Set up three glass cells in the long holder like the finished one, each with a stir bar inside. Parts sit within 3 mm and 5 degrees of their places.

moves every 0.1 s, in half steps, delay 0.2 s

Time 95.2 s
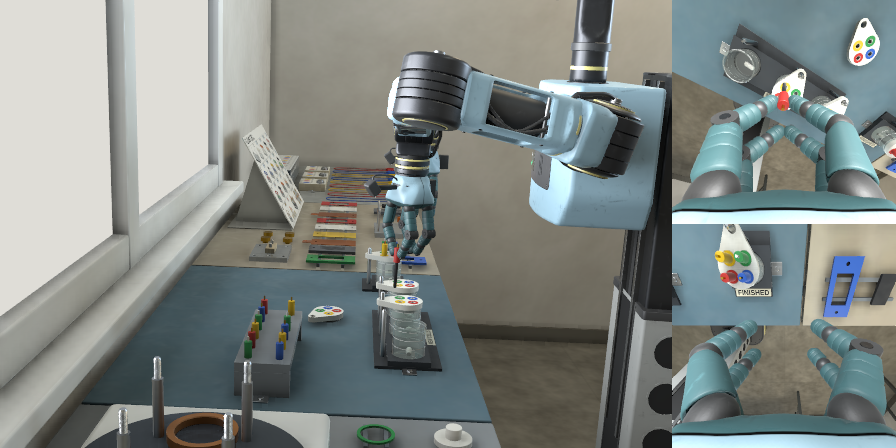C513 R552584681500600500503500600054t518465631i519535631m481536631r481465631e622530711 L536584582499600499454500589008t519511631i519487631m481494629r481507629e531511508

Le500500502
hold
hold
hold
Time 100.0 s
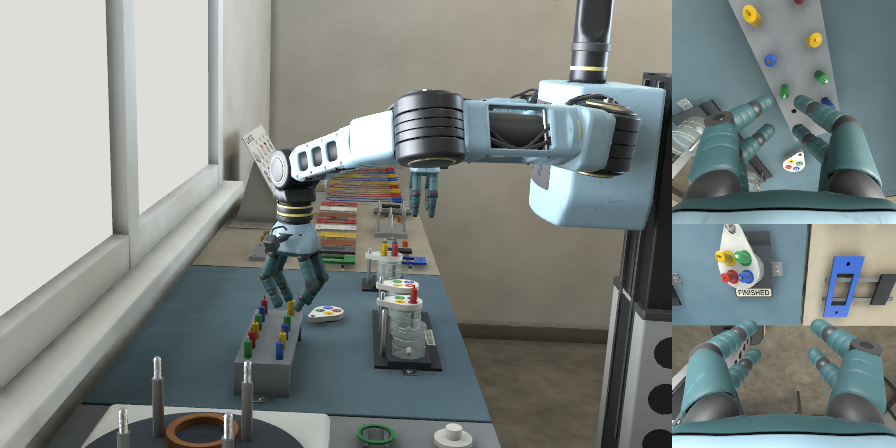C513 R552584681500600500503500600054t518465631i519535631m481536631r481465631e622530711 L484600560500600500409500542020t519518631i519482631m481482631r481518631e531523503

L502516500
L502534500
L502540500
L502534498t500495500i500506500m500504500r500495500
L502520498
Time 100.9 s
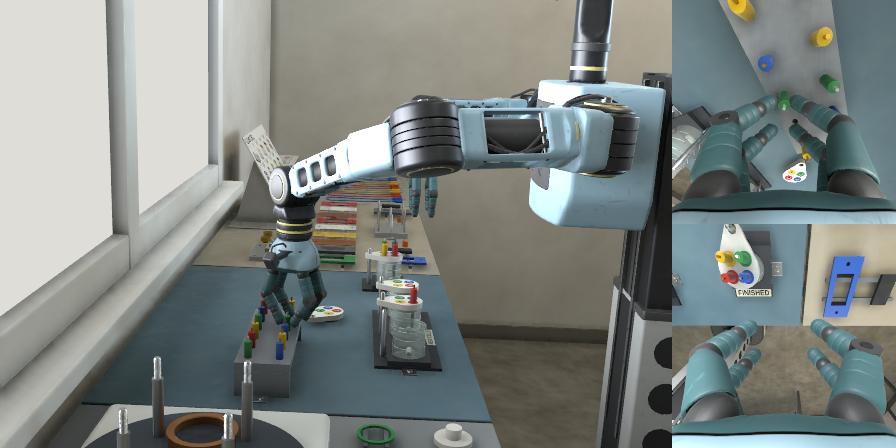C513 R552584681500600500503500600054t518465631i519535631m481536631r481465631e622530711 L484607560500600500409500542011t519513631i519486631m481485631r481514631e530526504

Lt500495498i500508497m500505498r500495498
Lt500494497i500509496m500506497r500494497
L502494498t500493497i500511496m500507497r500493497
L502468498
L502436498i500510496
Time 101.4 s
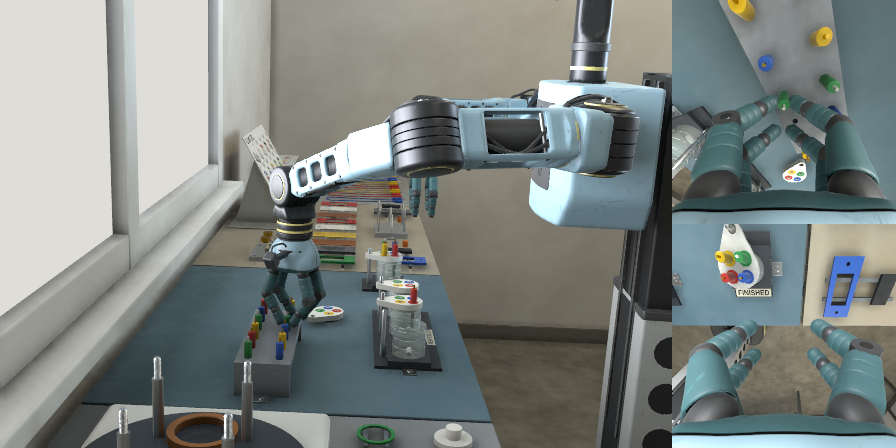C513 R552584681500600500503500600054t518465631i519535631m481536631r481465631e622530711 L484607560500600500409500542008t519511631i519488631m481490630r481508630e530526504

L502406498e507452489
L508394503500498500500
L534394521500494500500
L567404541500488498500
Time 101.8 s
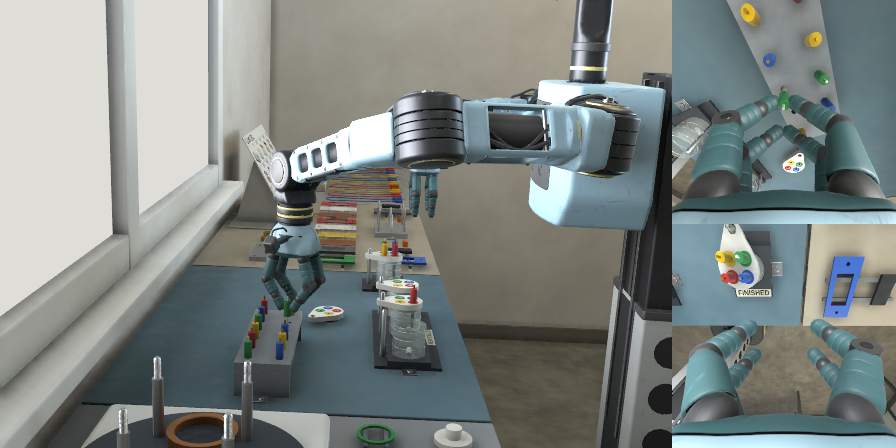C513 R552584681500600500503500600054t518465631i519535631m481536631r481465631e622530711 L484599560500600500409500542007t519511631i519488631m481493629r481506629e531522502

L603426566500484498500
L627450581500482498500
L642470592500482498500
L646484593500480498500
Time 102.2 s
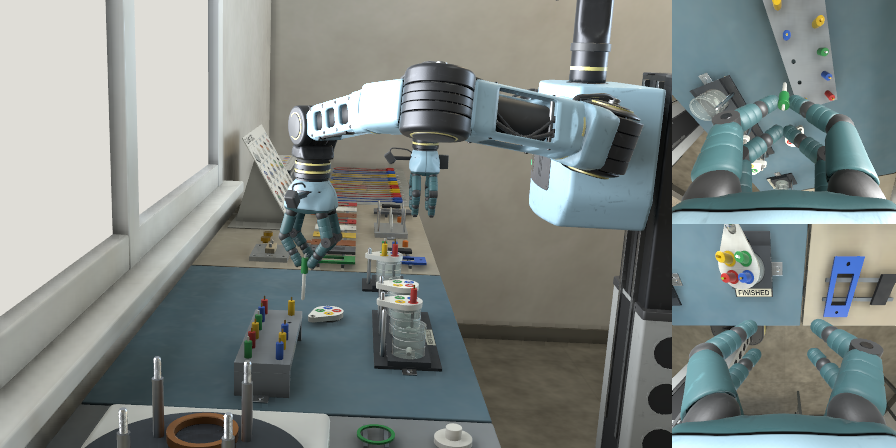C513 R552584681500600500503500600054t518465631i519535631m481536631r481465631e622530711 L491583564499600500408499538007t519511631i519488631m481493629r481506629e532513501

L648504593500480498500e487478566
L640524590502480498500e486484576
L612550569502484498500e485502572
L577564546502486498500
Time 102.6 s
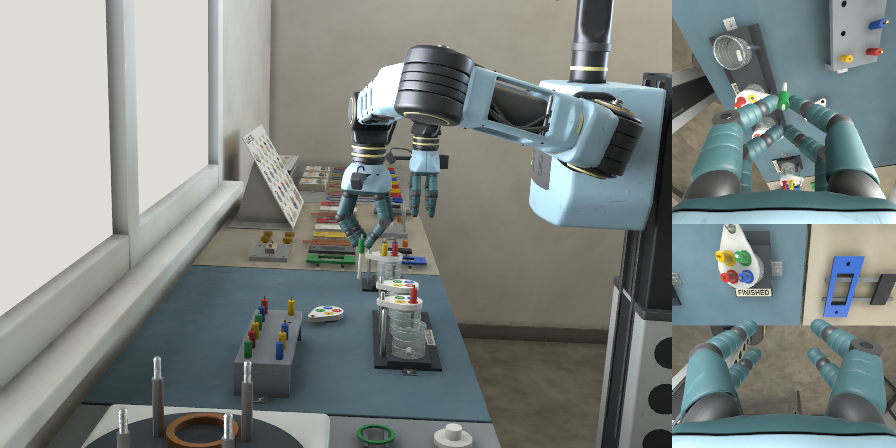C513 R552584681500600500503500600054t518465631i519535631m481536631r481465631e622530711 L517578582499600499403499526007t519511631i519488631m481493629r481506629e531508508

L540552522
L519528508
hold
hold
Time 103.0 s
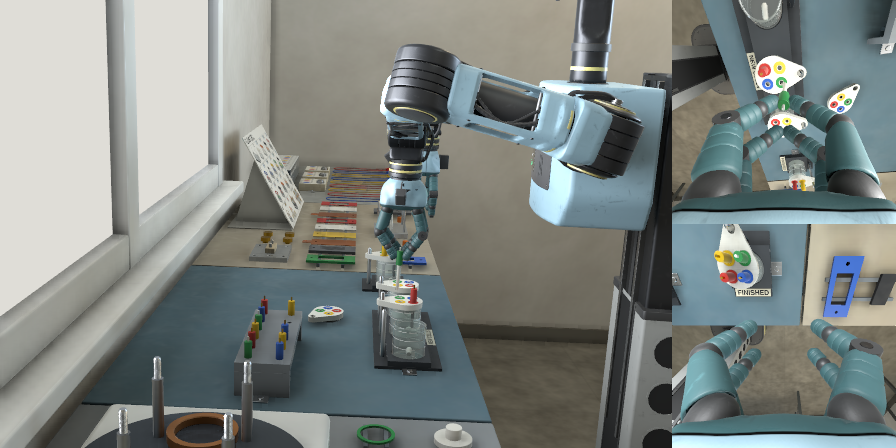C513 R552584681500600500503500600054t518465631i519535631m481536631r481465631e622530711 L532587592500600499401500517007t519511631i519488631m481493629r481506629e529509519

hold
hold
hold
hold
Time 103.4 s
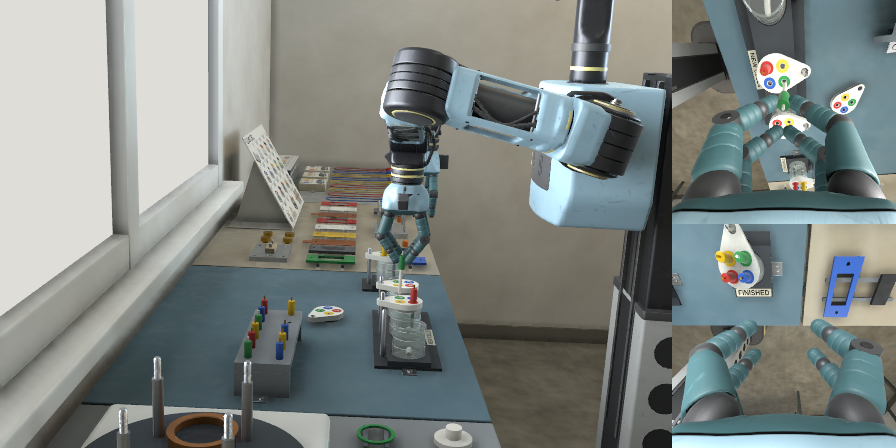C513 R552584681500600500503500600054t518465631i519535631m481536631r481465631e622530711 L533588592500600500401500517007t519511631i519488631m481493629r481506629e529510520

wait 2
L502502496500500498500
L500506496500500496500
L500512496500500496500
L500520496
